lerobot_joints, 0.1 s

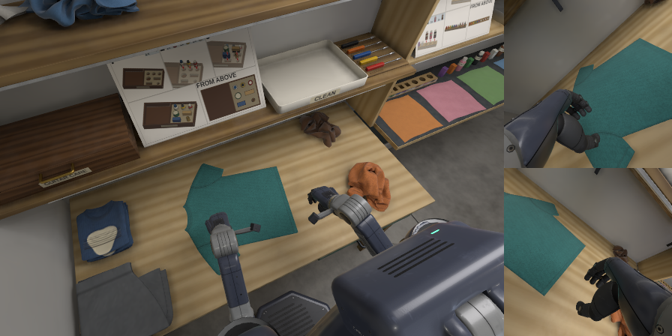R joints 93 12 -107 133 -2 -95 23, 375 -182 177, 0 0 -100, 99 -10 0, 44, tips 15 18 124, 21 77 126, 4 77 125, -12 76 122, -28 77 109. L joints -6 6 -3 113 -2 -82 3, 455 142 130, 0 0 -100, -100 10 0, 44, tips 15 -18 124, 21 -77 126, 4 -77 125, -12 -76 122, -28 -77 109. Torso joints 676. Base. Camera 98 188 1063, 50 -22 -84, -42 -91 -1
{"right_j1.pos": 92.9, "right_j2.pos": 12.4, "right_j3.pos": -106.6, "right_j4.pos": 132.8, "right_j5.pos": -2.1, "right_j6.pos": -94.9, "right_j7.pos": 22.8, "right_grip.pos": 46, "right_thumb_x.pos": 15.1, "right_thumb_y.pos": 17.8, "right_thumb_z.pos": 124.4, "right_index_x.pos": 21.0, "right_index_y.pos": 77.2, "right_index_z.pos": 125.6, "right_middle_x.pos": 4.0, "right_middle_y.pos": 76.7, "right_middle_z.pos": 125.4, "right_ring_x.pos": -12.5, "right_ring_y.pos": 75.9, "right_ring_z.pos": 121.8, "right_little_x.pos": -27.6, "right_little_y.pos": 77.3, "right_little_z.pos": 109.5, "left_j1.pos": -6.3, "left_j2.pos": 6.2, "left_j3.pos": -2.9, "left_j4.pos": 112.6, "left_j5.pos": -2.0, "left_j6.pos": -81.9, "left_j7.pos": 3.4, "left_grip.pos": 46, "left_thumb_x.pos": 15.2, "left_thumb_y.pos": -17.5, "left_thumb_z.pos": 124.4, "left_index_x.pos": 21.0, "left_index_y.pos": -77.2, "left_index_z.pos": 125.6, "left_middle_x.pos": 4.1, "left_middle_y.pos": -76.6, "left_middle_z.pos": 125.4, "left_ring_x.pos": -12.5, "left_ring_y.pos": -75.7, "left_ring_z.pos": 121.7, "left_little_x.pos": -27.6, "left_little_y.pos": -77.4, "left_little_z.pos": 109.5, "t1.pos": 675.5, "forward.pos": 0.0, "left.pos": 0.0, "turn_left.pos": 0.0}

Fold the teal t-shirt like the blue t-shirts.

{"right_j1.pos": 88.0, "right_j2.pos": 15.5, "right_j3.pos": -111.0, "right_j4.pos": 128.6, "right_j5.pos": -6.0, "right_j6.pos": -91.5, "right_j7.pos": 33.3, "right_grip.pos": 37, "right_thumb_x.pos": 15.1, "right_thumb_y.pos": 19.8, "right_thumb_z.pos": 124.4, "right_index_x.pos": 21.0, "right_index_y.pos": 72.2, "right_index_z.pos": 125.6, "right_middle_x.pos": 4.0, "right_middle_y.pos": 72.7, "right_middle_z.pos": 125.4, "right_ring_x.pos": -12.5, "right_ring_y.pos": 73.5, "right_ring_z.pos": 121.8, "right_little_x.pos": -27.6, "right_little_y.pos": 75.0, "right_little_z.pos": 109.3, "left_j1.pos": -4.5, "left_j2.pos": 1.4, "left_j3.pos": -1.5, "left_j4.pos": 114.5, "left_j5.pos": 0.6, "left_j6.pos": -79.0, "left_j7.pos": -0.9, "left_grip.pos": 37, "left_thumb_x.pos": 15.2, "left_thumb_y.pos": -19.5, "left_thumb_z.pos": 124.4, "left_index_x.pos": 21.0, "left_index_y.pos": -72.2, "left_index_z.pos": 125.6, "left_middle_x.pos": 4.1, "left_middle_y.pos": -72.6, "left_middle_z.pos": 125.4, "left_ring_x.pos": -12.5, "left_ring_y.pos": -72.9, "left_ring_z.pos": 121.7, "left_little_x.pos": -27.7, "left_little_y.pos": -75.0, "left_little_z.pos": 109.3, "t1.pos": 675.1, "forward.pos": -0.1, "left.pos": -0.2, "turn_left.pos": 0.0}
